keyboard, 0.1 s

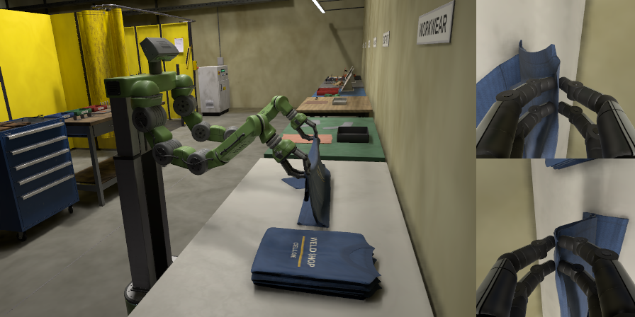R 232 434 1276, 69 70 -18, -68 71 18, 0, tips 18 -6 147, 18 10 146, -18 10 147, -18 -7 147. L 381 435 1856, 69 70 -18, 68 -71 -18, 1, tips 18 9 147, 18 -7 146, -18 -8 146, -18 9 147. Base. Camera 1448, -1 28 96, 100 5 0

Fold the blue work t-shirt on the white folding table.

R> a9 f7 w3 x1 L> a9 f7 w2 x1
